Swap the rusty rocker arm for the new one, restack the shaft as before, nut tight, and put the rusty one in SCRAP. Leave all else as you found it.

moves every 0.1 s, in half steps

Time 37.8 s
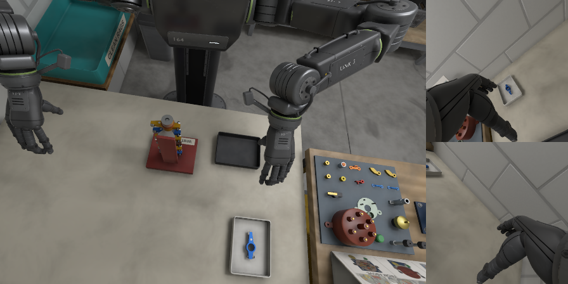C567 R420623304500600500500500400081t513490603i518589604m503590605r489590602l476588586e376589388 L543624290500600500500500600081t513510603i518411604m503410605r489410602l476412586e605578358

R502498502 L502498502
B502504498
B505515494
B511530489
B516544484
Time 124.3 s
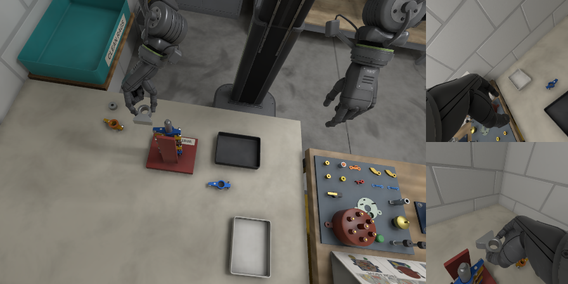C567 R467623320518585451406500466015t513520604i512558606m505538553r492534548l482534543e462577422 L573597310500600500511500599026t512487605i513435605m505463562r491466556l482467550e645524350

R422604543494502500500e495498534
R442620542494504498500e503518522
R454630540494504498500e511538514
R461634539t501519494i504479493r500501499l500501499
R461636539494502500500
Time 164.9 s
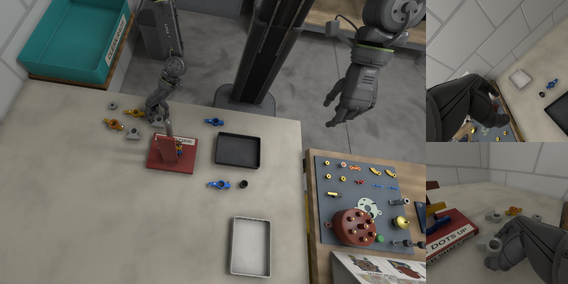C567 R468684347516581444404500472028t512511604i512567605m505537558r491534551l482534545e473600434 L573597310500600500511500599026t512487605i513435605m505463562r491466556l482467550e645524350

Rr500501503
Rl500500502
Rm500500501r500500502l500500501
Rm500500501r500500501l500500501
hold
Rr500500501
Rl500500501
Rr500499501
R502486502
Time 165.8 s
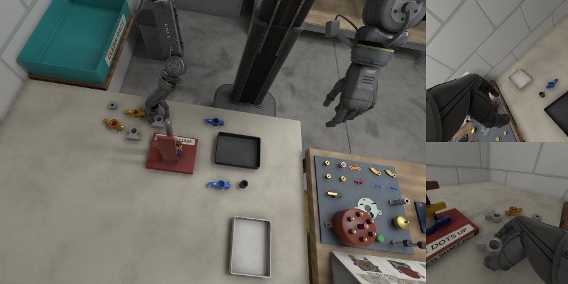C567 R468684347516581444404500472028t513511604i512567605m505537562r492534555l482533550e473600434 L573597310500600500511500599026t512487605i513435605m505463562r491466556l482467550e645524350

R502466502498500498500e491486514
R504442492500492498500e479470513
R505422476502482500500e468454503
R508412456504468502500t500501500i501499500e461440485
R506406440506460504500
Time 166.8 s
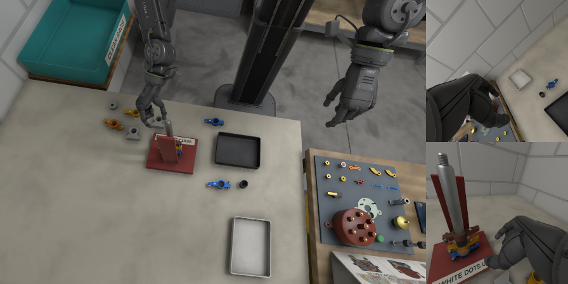C567 R471656330532586460422500437024t513514604i513564605m505537562r492534555l482533550e463582427 L573597310500600500511500599026t512487605i513435605m505463562r491466556l482467550e645524350

R542468436t500499500
R536488457502490500500
R523498477
R512498490
hold
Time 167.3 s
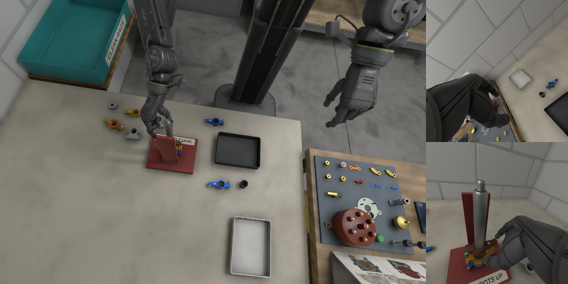C567 R477653321535586464428501431026t513513604i513566605m505537562r492534555l482533550e465583420 L573597310500600500511500599026t512487605i513435605m505463562r491466556l482467550e645524350

hold
hold
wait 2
R512502492500500502500
R523506481
R533514471
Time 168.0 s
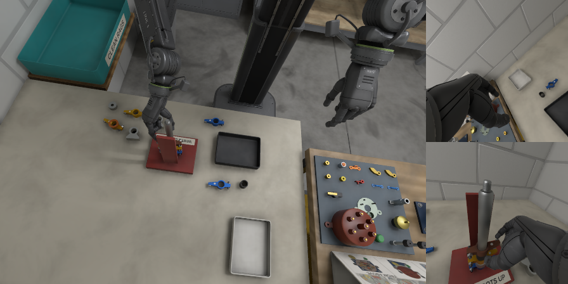C567 R479653319535587464428500431026t513513604i513566605m505537562r492534555l482533550e466584419 L573597310500600500511500599026t512487605i513435605m505463562r491466556l482467550e645524350

R533520471
R527526479
R514526489
R508518496
hold
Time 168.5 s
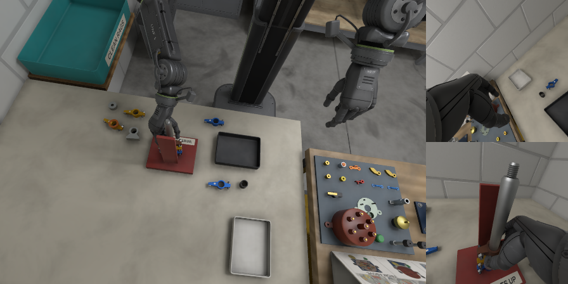C567 R483658315535587464428500431026t513513604i513566605m505537562r492534555l482533550e469590415 L573597310500600500511500599026t512487605i513435605m505463562r491466556l482467550e645524350

hold
Rt500503500i500498500
Rt500508500i500492500
Rt500512500i500488500
Rt500511500i500489500
Rt500502500i500498500
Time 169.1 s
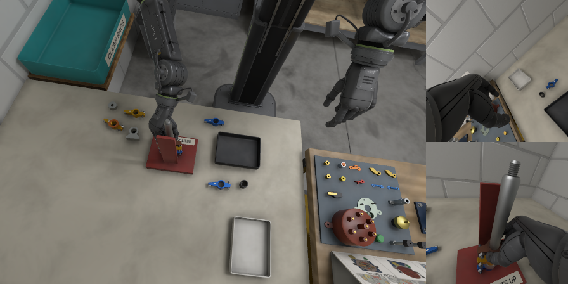C567 R483658315535587464428500431014t513521605i513558606m505537562r492534555l482533550e470590415 L573597310500600500511500599026t512487605i513435605m505463562r491466556l482467550e645524350

Rt501507498i501494498m500500498r500500498l501500498
Rt501512496i502488496m500500497
Rt501513496i501487496r500500497
R502496502t501515496i501485496m500500497l501500498
R502484502r500500498
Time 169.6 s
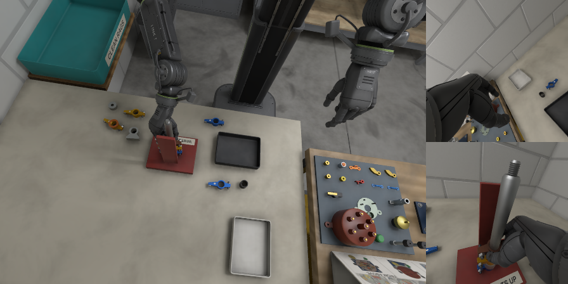C567 R483658315535587464428500431013t513521604i512557605m505537559r492534553l482533548e470590415 L573597310500600500511500599026t512487605i513435605m505463562r491466556l482467550e645524350

R502470502i502486496m500500497r500500498l500500498
R502446502r500500498l500500498e482468501
R502426502
R502406502m500500498r500500498l500500498
R502396504
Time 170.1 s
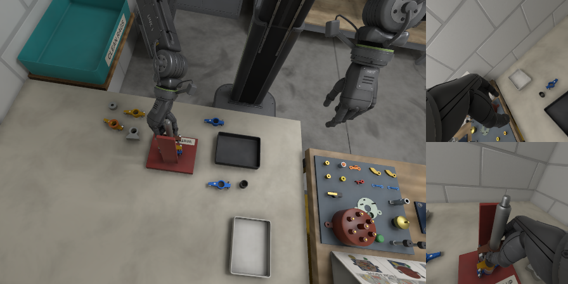C567 R483648315534587464428500431013t513521604i512557605m505537556r492533550l482533545e466584416 L573597310500600500511500599026t512487605i513435605m505463562r491466556l482467550e645524350

R504390504
R504388504m500500498r500501498l500501499
R504390502
R502396502
R502412502
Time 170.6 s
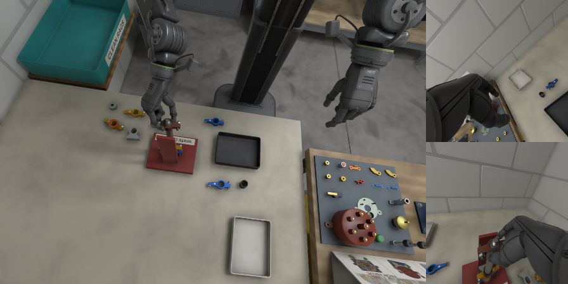C567 R483629315534587464428500431013t513521604i512557605m505537553r492534548l482534544e462575418 L573597310500600500511500599026t512487605i513435605m505463562r491466556l482467550e645524350

R504434502
R504458502
hold
R502492502
hold
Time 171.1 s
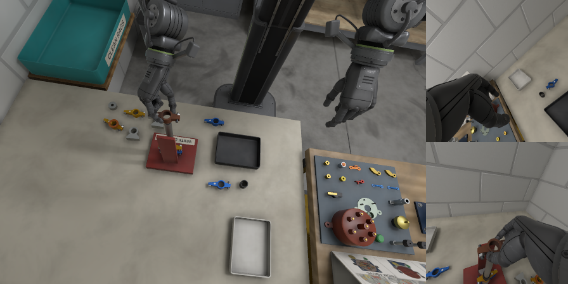C567 R483618315535587464428500431013t512521604i512557605m505537553r492534548l482534544e461572419 L573597310500600500511500599026t512487605i513435605m505463562r491466556l482467550e645524350

hold
R511498520
R522500541
R537508571
R547522592
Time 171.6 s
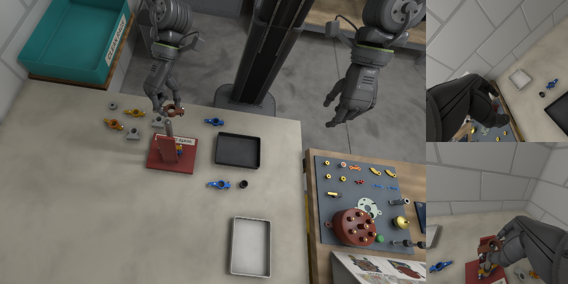C567 R486619322534587464428500431013t512521604i512557605m505537553r492534548l482534544e460570422 L573597310500600500511500599026t512487605i513435605m505463562r491466556l482467550e645524350

R546552598500502502500
R541582590
R529610569
R520626549t500515496m500501499r500501499l500501499e510540500
R513634536
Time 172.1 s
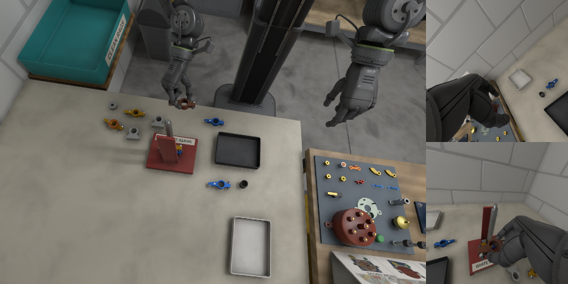C567 R493638336533587463427499432013t512521604i512557605m505537553r492535547l482535543e459570429 L573597310500600500511500599026t512487605i513435605m505463562r491466556l482467550e645524350

R509636532
R509638532
R509638532
R507636530502502500500
R505632526e540582495
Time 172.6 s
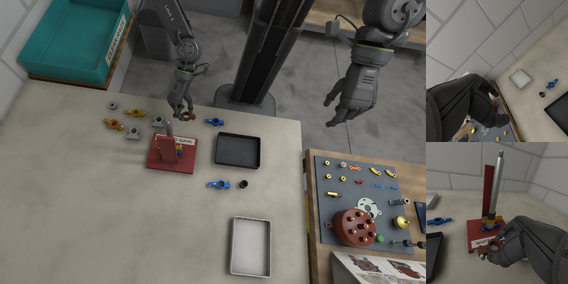C567 R494666342534587464427500432013t511521604i512557605m505538552r492535547l482535543e464584428 L573597310500600500511500599026t512487605i513435605m505463562r491466556l482467550e645524350

R505616520e538572493
R504596512e536562491
R504570508e530546493
R502548504t502511497i502490497r500501500e524534493
R502526504t501504499i501496499e514520495
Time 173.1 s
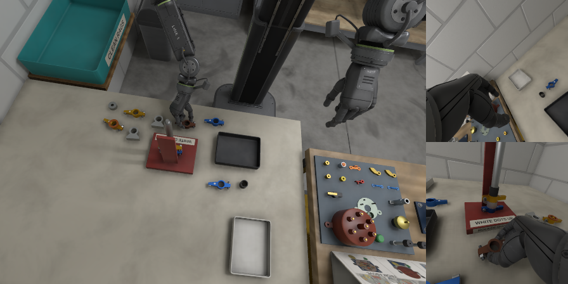C567 R494683344534587464427500432013t511521604i513557605m505538552r492536547l482535543e471596427 L573597310500600500511500599026t512487605i513435605m505463562r491466556l482467550e645524350

Rt500499500i500501500r500499500
Rt500499500r500499500
R502500500t500498500i500502500
Rt500498500i500502500
Rt500494500i500506500m500500502r500500501l500500501
Rm500499505r500499503
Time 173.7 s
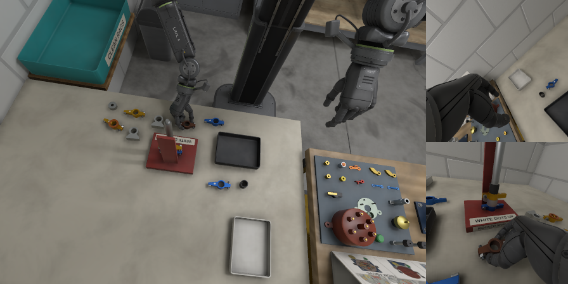C567 R494684344533587464427500432019t511518604i512561605m505538553r492535547l482535543e472597427 L573597310500600500511500599026t512487605i513435605m505463562r491466556l482467550e645524350

Rt501495500r499501504l500498504
Ri500502500m500500505r500499505l501497504
Rm500500505l501498505
Rr500500502l500500503
Rm500500503r500500502l500500502
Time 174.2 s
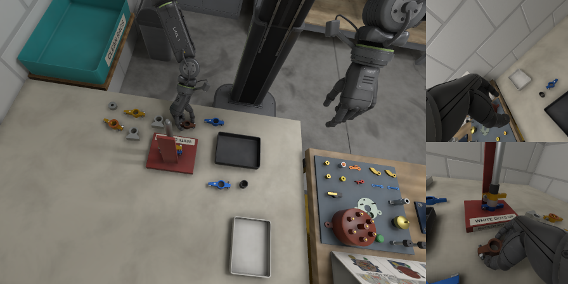C567 R494684344533587464427500432025t512513604i512565605m505537561r492534553l482533548e472597427 L573597310500600500511500599026t512487605i513435605m505463562r491466556l482467550e645524350

hold
Rm500500501r500500502l501500501
hold
Rl500500501
R502486502
R502468504
R510450488
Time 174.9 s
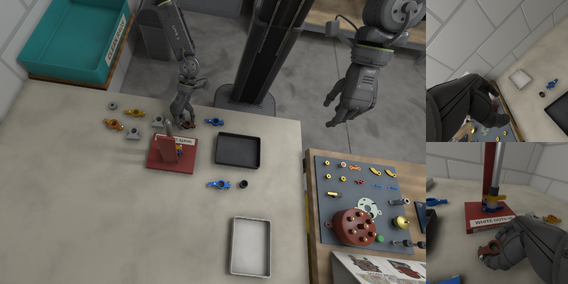C567 R494681344533587464427500432026t512513604i512565605m505537562r492534555l482533550e471596427 L573597310500600500511500599026t512487605i513435605m505463562r491466556l482467550e645524350

R523444463
R541450429
R554460402
R562470384498498500500e541530415
R567480376e552532404
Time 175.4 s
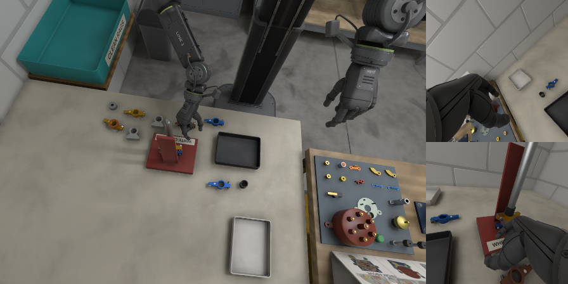C567 R501674330533587464427500432026t512513604i512565605m505537562r492534555l482533550e473597419 L573597310500600500511500599026t512487605i513435605m505463562r491466556l482467550e645524350

R567488372
R569498372
R567504376
R564512382
R556512398
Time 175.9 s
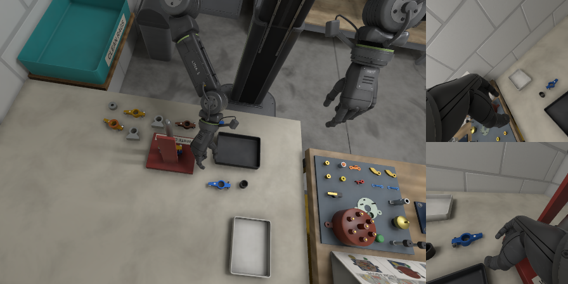C567 R515674302534587464427500431026t512513604i512565605m505537562r492534555l482533550e488604399 L573597310500600500511500599026t512487605i513435605m505463562r491466556l482467550e645524350

R543512424498500500500
R528506451
R515504475e531498469
hold
R502500498
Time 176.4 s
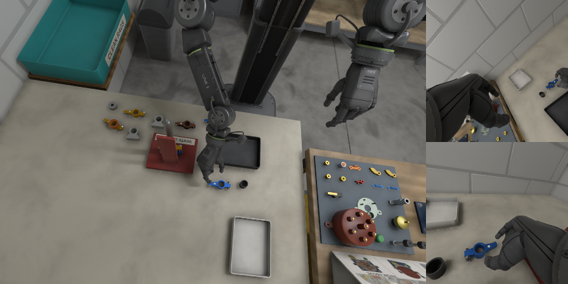C567 R520675293534586463427499431026t512513604i512565605m505537562r492534555l482533550e498605390 L573597310500600500511500599026t512487605i513435605m505463562r491466556l482467550e645524350

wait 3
R502498502
hold
hold
R514504491
R527512479502498500500
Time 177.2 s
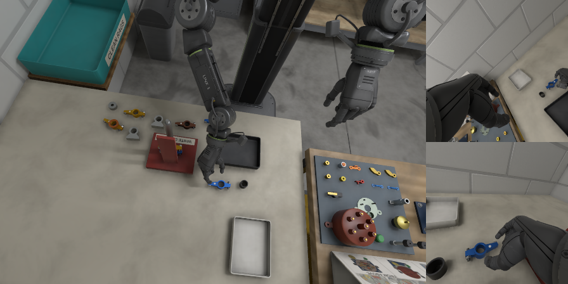C567 R520676293534586463427499431026t512513604i512565605m505537562r492534555l482533550e499605389 L573597310500600500511500599026t512487605i513435605m505463562r491466556l482467550e645524350

R533522471
R531530475
R521536485
R512534492
R504524498
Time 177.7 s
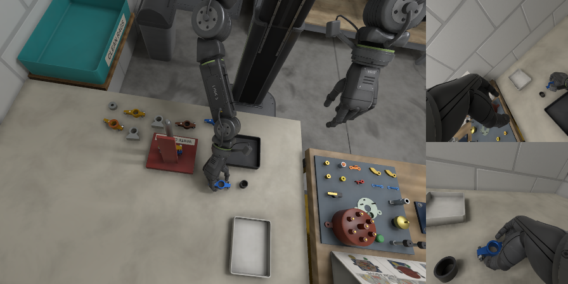C567 R525683288535587464428500431026t512513604i512565605m505537562r492534555l482533550e510606383 L573597310500600500511500599026t512487605i513435605m505463562r491466556l482467550e645524350

R502512502
hold
Rt500503500i500497500
Rt500509500i500492500
Rt500512500i500488500
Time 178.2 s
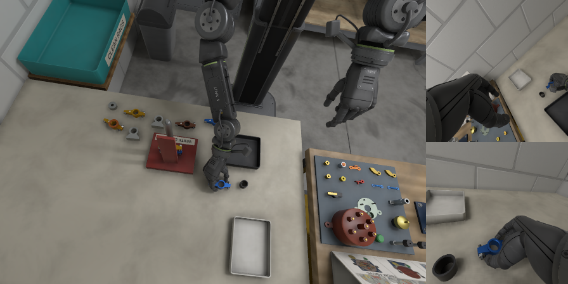C567 R525684288534587464428500431018t512518604i512561605m505537562r492534555l482533550e512606383 L573597310500600500511500599026t512487605i513435605m505463562r491466556l482467550e645524350

Rt500511500i500489500
Rt501502500i501497500
Rt501506498i502493498m500500498r500500499l500501498
Rt501512496i502487495m500500497r500500497l501500498
Rt501514496l501500498
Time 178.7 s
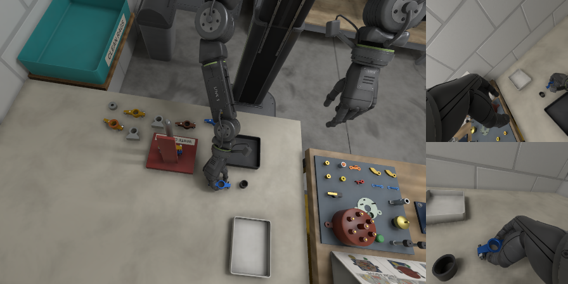C567 R525684288534587464428500431013t512521604i513556605m505537560r492534553l482533549e512606383 L573597310500600500511500599026t512487605i513435605m505463562r491466556l482467550e645524350

R502494502t501516496i501486496m500500497l501500498
R502480502r500500498l501500498
R500462504m500500497r500500498
R496432506r500500498l500500498
R490408510e423470515
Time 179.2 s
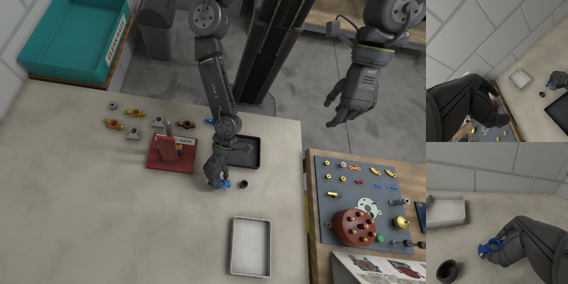C567 R525677288534587464428500431013t512522604i512557605m506537556r492534551l483533546e508606384 L573597310500600500511500599026t512487605i513435605m505463562r491466556l482467550e645524350

R477384515t502514496i503485496m500500498r500500498l500500498e405458520
R465372523e399448524
R455366530e399444530
R451364532m500500498r499501498l500501499e407440533
R449364534e415436533
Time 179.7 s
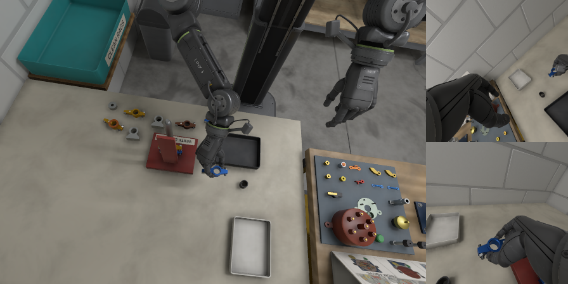C567 R518655292534587464428500431013t512522604i514557605m506537554r492534549l482533544e488596390 L573597310500600500511500599026t512487605i513435605m505463562r491466556l482467550e645524350

R449364534e423434531
R449362532502500500500e429430531
R447362532
R447364534
R443370538m500501499r500501499l500501499
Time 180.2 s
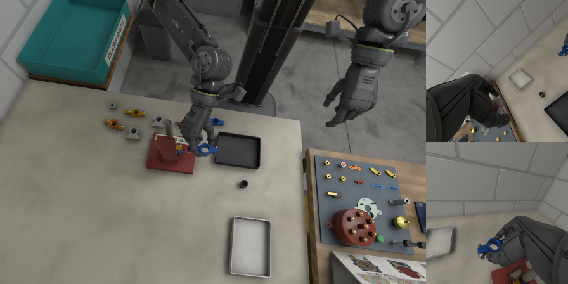C567 R506626299534587464427500431013t512522604i514557605m506537553r491535548l482534544e473583397 L573597310500600500511500599026t512487605i513435605m505463562r491466556l482467550e645524350

R428388547
R414416559
R403460568
R405498571502500500500
R422520559
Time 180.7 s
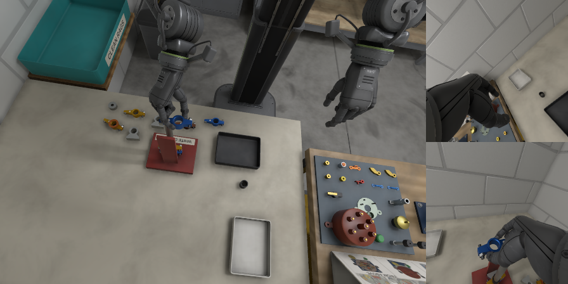C567 R489615311534587465428500431013t512522604i514557605m506538552r491536547l482535543e463572411 L573597310500600500511500599026t512487605i513435605m505463562r491466556l482467550e645524350

R444522544
R469516525500500502500
R485508513
hold
hold
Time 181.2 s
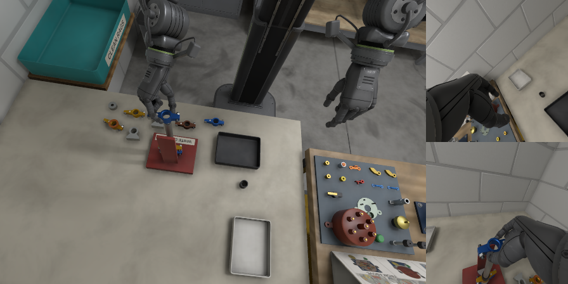C567 R483618315533588465428500431013t512522604i514557605m506538552r491536547l482535543e461569418 L573597310500600500511500599026t512487605i513435605m505463562r491466556l482467550e645524350

hold
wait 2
Rt503514496r500501500
hold
hold
R504512504502508502500
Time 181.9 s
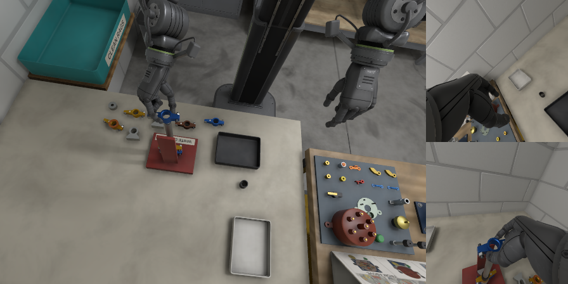C567 R483618315533588465428500431013t514522604i514557605m506538552r491536547l482535543e461569418 L573597310500600500511500599026t512487605i513435605m505463562r491466556l482467550e645524350

R506528504504512502500
R506544504504512502500e509520484
R506552502e509518484
R504556502
R502560502
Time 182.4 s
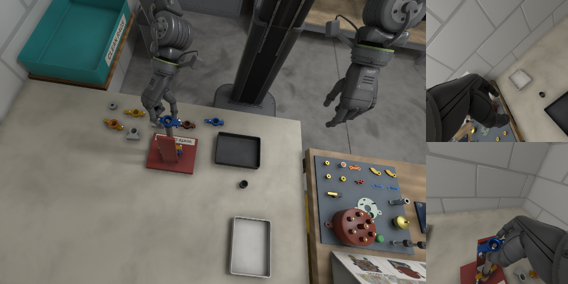C567 R483626315530589465424501435013t514522604i514557605m506538552r491536547l482535543e462572416 L573597310500600500511500599026t512487605i513435605m505463562r491466556l482467550e645524350

R502568504
R502580502
R504594502
R504604502
R504606504
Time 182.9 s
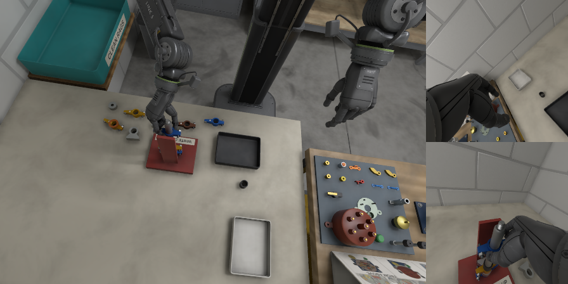C567 R483640315530589465424501435013t514521604i514557605m506538552r491536547l482535543e465579414 L573597310500600500511500599026t512487605i513435605m505463562r491466556l482467550e645524350

R504600504
R502580504e523540485
R502556502t501511498i501489497e519528487
R504530502t500503499i500496499e510516490
Rt500499500i500501500e506508494
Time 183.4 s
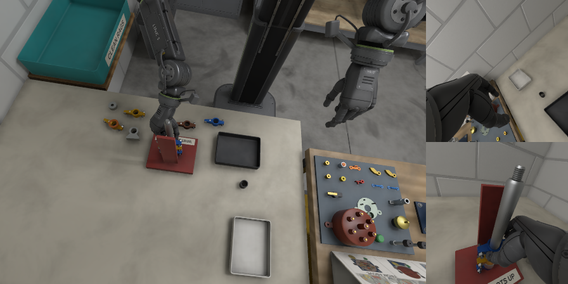C567 R483658315530589465424501435014t514521604i513557605m506538552r491536547l482535543e469587412 L573597310500600500511500599026t512487605i513435605m505463562r491466556l482467550e645524350

Rt500499500i500501500
Rt500498500i500501500
Rt500497500i500502500
Rt500494500i500505500m500500502r500499501l500500501
Rt500494500i500506500m500499505
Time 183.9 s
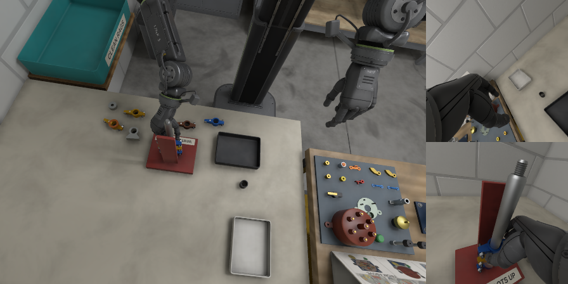C567 R483659315530589465424500435018t513518604i513560606m506538552r491536547l482535543e469587411 L573597310500600500511500599026t512487605i513435605m505463562r491466556l482467550e645524350

Rr500498505l500498504
Rm500500505r500499503l500499503
Rm500500505r500499506l501499505
hold
Rt499500500i499500500m500499503r500500504l501499503
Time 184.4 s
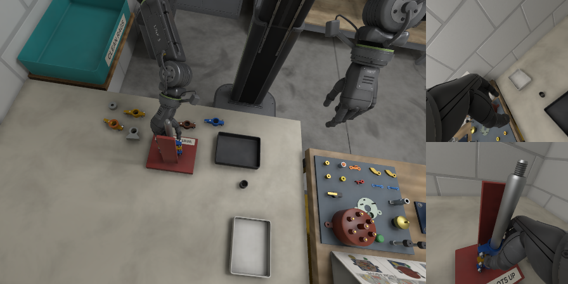C567 R483659315530589465424501435026t513513604i513566606m506537560r492534553l482533548e469587411 L573597310500600500511500599026t512487605i513435605m505463562r491466556l482467550e645524350

Rl500500501
Rr500500501l500500501
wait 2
R494486508
R485472517498502502500
R471462535
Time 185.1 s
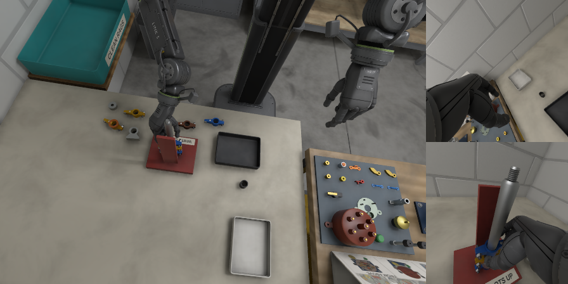C567 R482657316530589465423500436025t512513604i512566606m506536562r492534555l482533550e468586412 L573597310500600500511500599026t512487605i513435605m505463562r491466556l482467550e645524350

R460464555498506500500t500499500
R449474578498512500500
R444488598498518498500i500501500
R446510610498524498500
R452532612498528498500t500499500
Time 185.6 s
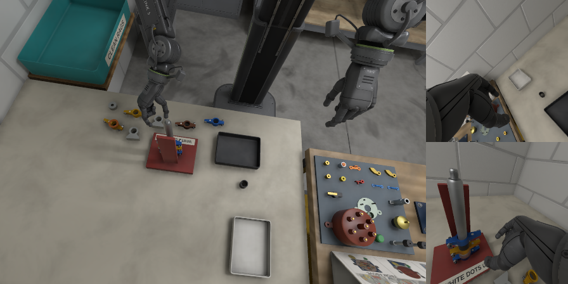C567 R471654333526588460417500444026t512512604i512567606m506536562r492534555l482533550e462578425 L573597310500600500511500599026t512487605i513435605m505463562r491466556l482467550e645524350

R462558605498528498500
R474578595498528500500i500501500e503514526
R483590585498526500500
R489588576498524500500
R494572558498520500500
